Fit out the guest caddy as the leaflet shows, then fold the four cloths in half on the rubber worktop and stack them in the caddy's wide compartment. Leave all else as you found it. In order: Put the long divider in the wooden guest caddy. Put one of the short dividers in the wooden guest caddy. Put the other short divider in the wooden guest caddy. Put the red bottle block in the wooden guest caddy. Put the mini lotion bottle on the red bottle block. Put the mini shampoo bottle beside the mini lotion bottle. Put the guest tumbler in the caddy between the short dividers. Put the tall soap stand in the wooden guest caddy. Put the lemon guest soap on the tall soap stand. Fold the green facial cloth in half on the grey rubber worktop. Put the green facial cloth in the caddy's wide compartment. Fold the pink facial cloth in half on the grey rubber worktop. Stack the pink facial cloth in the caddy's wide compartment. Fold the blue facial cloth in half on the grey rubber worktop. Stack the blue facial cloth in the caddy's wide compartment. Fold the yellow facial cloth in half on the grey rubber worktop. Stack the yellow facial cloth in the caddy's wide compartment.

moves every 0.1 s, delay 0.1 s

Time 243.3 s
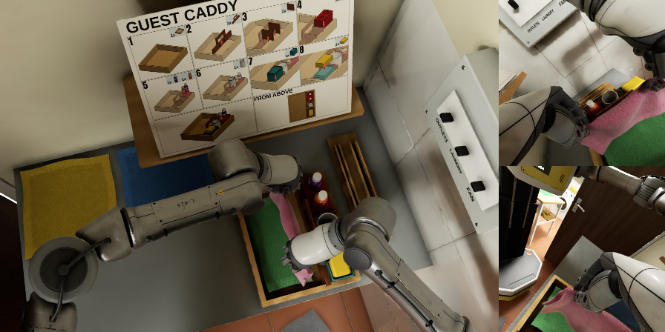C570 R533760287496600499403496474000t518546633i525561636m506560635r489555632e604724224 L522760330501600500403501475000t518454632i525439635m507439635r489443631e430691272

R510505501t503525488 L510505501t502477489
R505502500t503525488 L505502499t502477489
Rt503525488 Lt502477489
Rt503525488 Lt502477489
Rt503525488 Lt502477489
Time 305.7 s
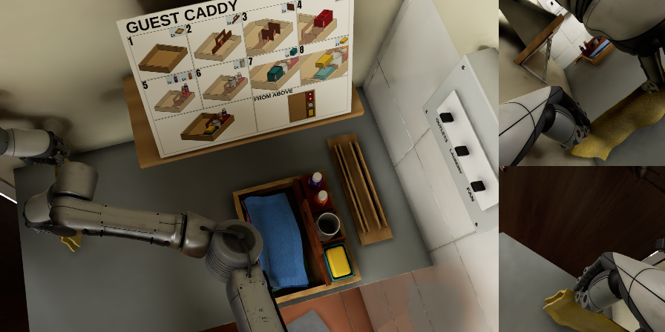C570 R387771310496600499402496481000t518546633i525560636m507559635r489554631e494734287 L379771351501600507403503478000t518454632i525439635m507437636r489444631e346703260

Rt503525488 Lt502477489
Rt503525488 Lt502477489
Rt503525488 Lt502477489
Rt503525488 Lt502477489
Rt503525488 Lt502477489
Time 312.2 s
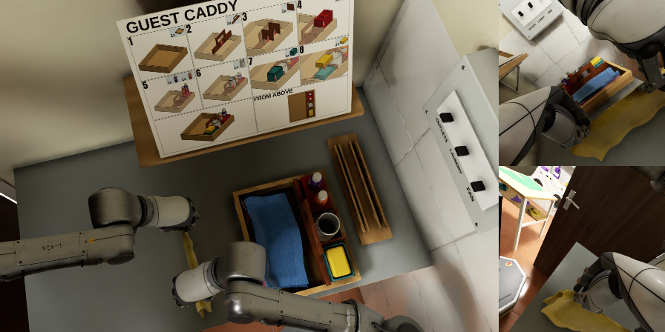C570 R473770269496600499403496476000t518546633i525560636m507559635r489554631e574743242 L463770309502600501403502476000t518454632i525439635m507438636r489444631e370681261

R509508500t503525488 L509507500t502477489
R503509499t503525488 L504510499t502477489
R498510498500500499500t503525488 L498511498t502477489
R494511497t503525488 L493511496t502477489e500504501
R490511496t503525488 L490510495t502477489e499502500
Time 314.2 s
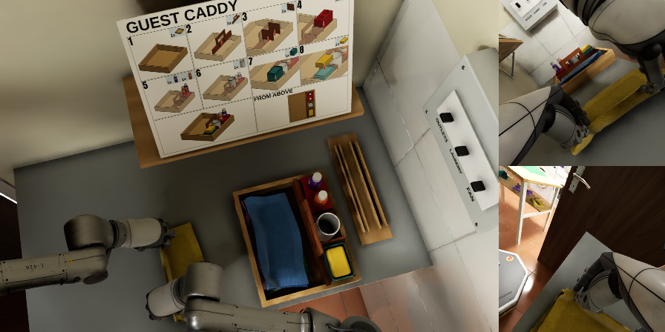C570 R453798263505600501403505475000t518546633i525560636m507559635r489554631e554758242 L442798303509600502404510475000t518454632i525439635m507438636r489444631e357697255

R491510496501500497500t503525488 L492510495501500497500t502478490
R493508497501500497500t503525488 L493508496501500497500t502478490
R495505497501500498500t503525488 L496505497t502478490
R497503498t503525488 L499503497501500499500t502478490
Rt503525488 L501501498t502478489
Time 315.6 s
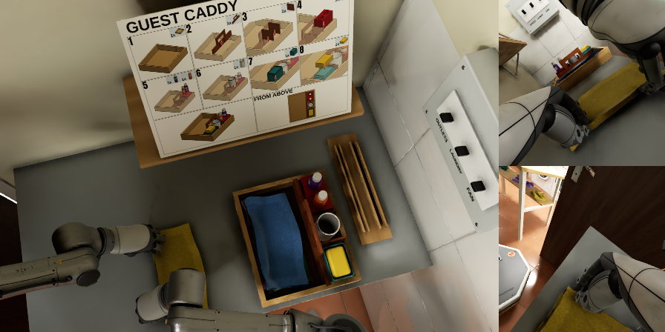C570 R448804262510599502404510475000t518546633i525560636m507559635r489554631e549759242 L438804301515599504404516475000t518453632i525439635m507438636r489445631e352704252

Rt503525488 Lt502478490
Rt503525488 L501499498t502478489i497517493
R500499498t502523490i497484493m499493497r500501500 Lt502480491i497516494m499509496r500499500
R499499498t501511495i498491496m500497498r500505500 L500499497t500491496i498509497m499505498r500496500
R498499498t499499500i499499499m500501500r500508500 L498499497t499504501i498501499m500500499r500492500
R497499498t498490501i499506499m500507500r500511500 L497499497t498513502i499494500m500494500r500493499
R497498498t499492502i499502500m500503501r500505500 L498498498t498510502i499498500m500498500r500494500
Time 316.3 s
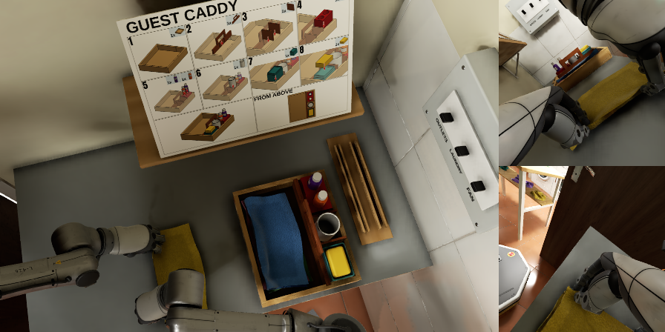C570 R447804261510599502404510475000t518545633i526561636m507560635r489560631e548759242 L437804301515599504404515475001t518456633i525438635m506438635r489440631e351704251

R498497498t498489502i499505500m500506500r500505500 L499497498t498511501i500494500m500495500r500494500
R499496498t499492500i500506500m500506500r500506500 L499495498t499508500i500494500m500494500r500492501
R500493499t499493500i500507500m500507500r500508500 L500493498i500494500r500493500
R500492499 L501492498t500503500
R501492499 L502492498
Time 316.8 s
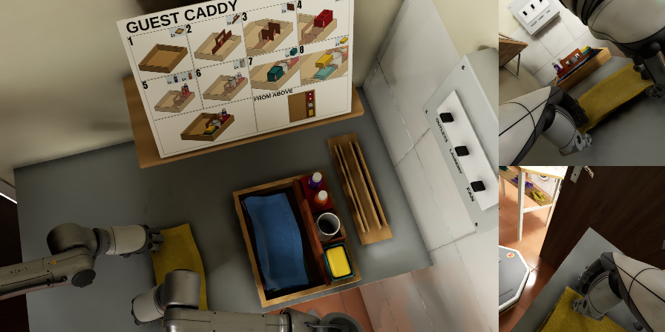C570 R446801261510600502404510475022t515531634i525570635m506570635r489570631e547758243 L435802301515599504404516475024t515470634i525430635m506429635r489429631e349703249

R501494498 L502493498
hold
hold
hold
hold
R502501501 L502501502
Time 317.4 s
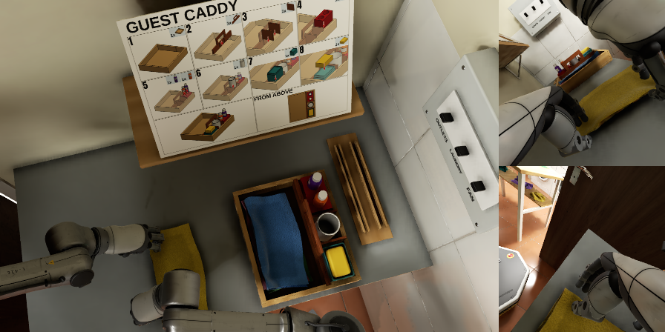C570 R446800261510599502404510475025t515530634i525571635m506571636r489572631e547758244 L436800301515599504404516475025t515470634i525429635m506429635r489429631e349702249

R502504502 L502504505
R502507502 L502506506
R502508501 L502507505
R502507500 L502507503
R501506499 L501506501e504507503
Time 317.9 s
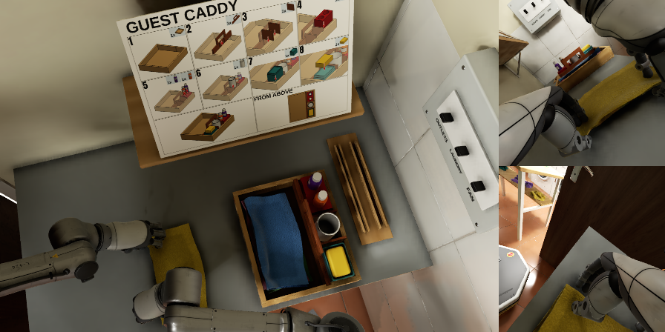C570 R447803262510599502404510475025t515530634i525571635m506571636r489572631e548759243 L436804304515599504404516475025t515470634i525429635m506429635r489429631e350707250

R501504499 L501504499e504505503
R501502499t500502500i500499500m500498500r500499500 L501502499t500498500i500502500m500501500r500501500
R502501500t500504499m500499499r500495500 L502501499t500495499i500503499r500504500
R503500500t501510498i500496499m500497499r500493500 L503501499t501487497i499508498m500504499r500506500
R503500500t501503500i500498500m500497500r500499500 L504501500t502476493i499513496m500507498
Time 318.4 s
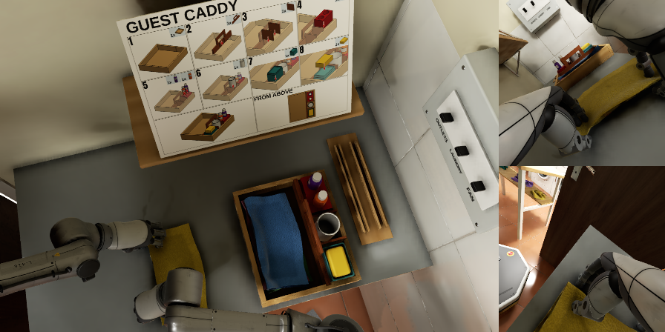C570 R447805263510599503404510475021t516532634i525570635m506569635r489568631e548759242 L436805304515599504404515475019t516466633i525432635m506430635r489432631e351707251

R503500500t500503499m500499500r500498500 L504500500t503474490i498515495m500508497
R503499499t501513496i499493498m500497499r500497500 L503500499t502479492i499512496r500502500
R503500499t502524491i498486495m500494497 L503500498t501483493i499511496m500508497r500502500
R503500500t503526490i498485495m500492497 L503499499t501484493r500502500
R503499500t501519492 L504499499t501483493i498512496m500508498r500502500
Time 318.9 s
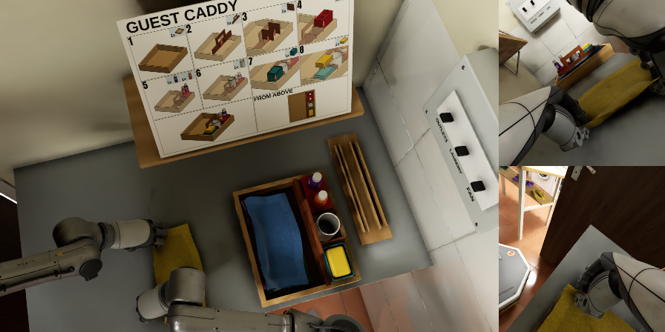C570 R448805263510599502404510475002t518544631i524562633m506563633r489564631e549759242 L437805305515599504405516475003t518455631i525438634m507433634r489436631e352707252

Rt501518492r500498500 Lt501483493r500502500
Rt501518492i499489496m500496499 Lt501482492m500508498r500502500
Rt501519492i499488496m499495499r500497500 Lt501481491i499513495m499508497r500502500
Rt501519492i499487496 Lt501480491r500502500
Rt501519491m499494498r500497500 Lt501480492m500508497
Rt502520491i498486495m500493498 Lt501480491i498513495
Rt502520491r500497500 Lt501480491m500509497
Rt502521491i498486495 Lt502480491i497514495r500502500
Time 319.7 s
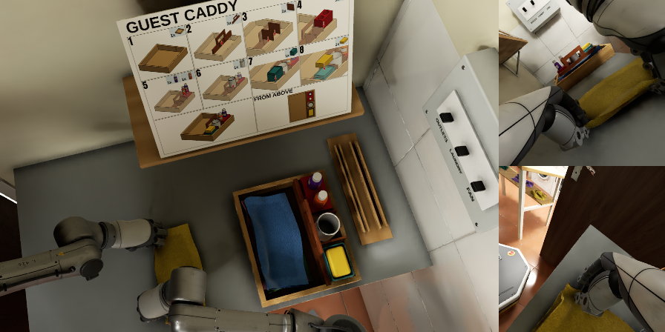C570 R449805263510599502404510475001t518545632i524563635m506562634r489560632e549759242 L438805305515599504405516475003t518455631i525438634m506434635r489439632e353707252

Rt502521491i498485495 Lt502480491
Rt502521490m500493497 Lt502480491
R502497499t502522490r500498499 L502498498t502479491i498515495m500509497
R502494499500500501500t502522490i498484494 L502495498499500501500t502479490i498515494
R503490499500500502500t502522490 L503490499499500502500t502478490m500510496r500502500
R504486499499500502500t502523490r500498500 L504485499500500503500t502477490i498515494
R505482500499500503500t502523490m499492497 L505481499500500503500t502477490e507482505
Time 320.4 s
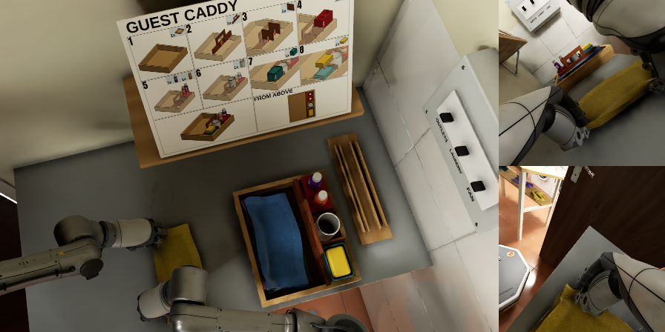C570 R449802263508600502404508475000t518545632i525562635m507561634r489559631e551758242 L438802305513599503404514475003t518456632i524439635m507435636r489441632e354703253

R505481500499500503500t502523490 L506480500499500503500t502477490e507482505
R506480500500500503500t502523490r500498500 L507480500499500503500t502477490
R506479501500500503500t502523489i497483493 L507479500499500503500t502477490m499510496r500501499
R508477501499500503500t502523489m500491496 L508476500499500503500t502477490
R509474501t502523489 L509473500500500503500t502477490
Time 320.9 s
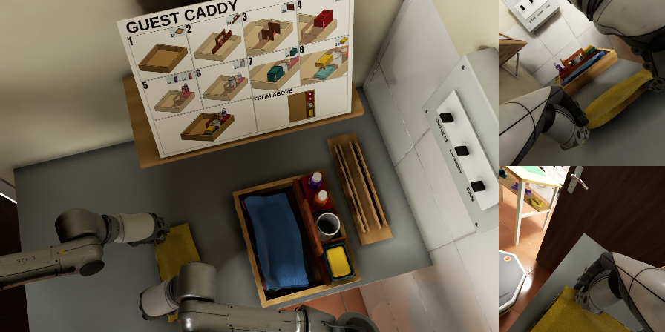C570 R452792264503600501403503475000t518546632i526562635m506561635r489557632e555755243 L441793306508600502404509475003t518456632i524439635m507435636r489442632e356694254

R510472501499500502500t502523489 L511472501500500503500t502477489i498516493m500511495
R512471502499500503500t502523489 L513471501499500503500t502476489e509483504
R514472502499500503500t502523489 L515472502t502476489r500501500e512484506
R516475503499500502500t502523489 L516474502499500502500t502476489
R518477504t502523489 L518476503t502476489
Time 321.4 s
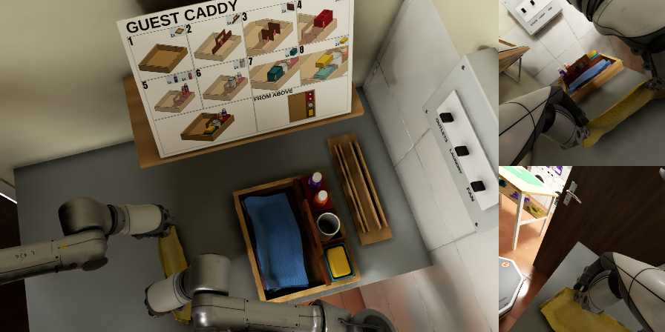C570 R457777265498600500403498475000t518546632i526562635m506561635r489557632e561749245 L446778307503600501403504475002t518456633i524439635m506435636r489443631e359684255

R520477505500500501500t502523489 L520477504500500501500t502476489
R523478505t502523489 L524478505t502476489
R528479505t502523489 L529478505t502476489
R532480507t502523489 L532479506t502476489e525492512
R534481508t502523489 L534481507t502476489e528492513
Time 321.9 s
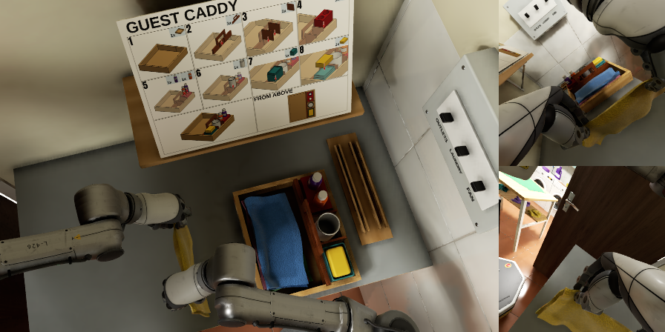C570 R469765268496600500403496475000t518546632i526562635m506561635r489557632e571741244 L458766310502600500403502475002t518456633i524439635m506435636r489444631e367679259

R534484508t502523489 L535484508t502476489
R534488508t502523489 L534487508t502476489
R533492509t502523489 L533492508t502476489
R532495510t502523489 L532494509t502476489
R533497511t502523489 L532497510t502476489e532505512
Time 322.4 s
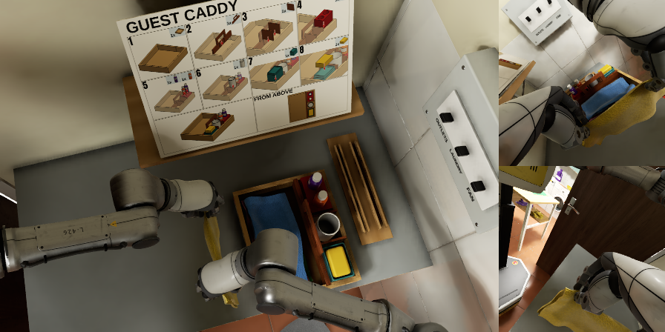C570 R488758273496600500403496475000t518546632i526562635m506561635r489557632e584735239 L477758315502600500403501475002t518456633i524439635m506435636r489444631e382676265

R533498511t502523489 L533498511t502476489
R534498511t502523489 L534497511t502476489
R534498511t502523489 L534498511t502476489
R534498511t502523489 L534498511t502476489
R533499511t502523489 L533498511t502476489e537510506
